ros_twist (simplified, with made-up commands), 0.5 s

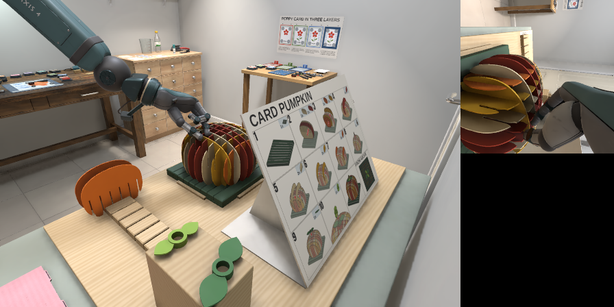R 123 -788 990, -45 -61 -65, 76 -65 8, 2, tips 15 34 124, 16 58 125, 6 44 71. Base. Camera -455 -863 1246, 88 1 -47, 2 -100 1

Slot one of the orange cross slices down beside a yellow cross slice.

twist: {linear: {x: -0.031, y: 0.030, z: 0.041}, angular: {x: 0.00, y: 0.00, z: -0.04}}
gripper: {position: 0.000}
thumb: {thumb_x: 0.000, thumb_y: 0.007, thumb_z: -0.002}
index: {index_x: 0.001, index_y: -0.007, index_z: -0.003}
middle: {middle_x: 0.000, middle_y: 0.000, middle_z: 0.000}
cmd_vel: {linear: {x: 0.000, y: 0.000}, angular: {z: 0.000}}
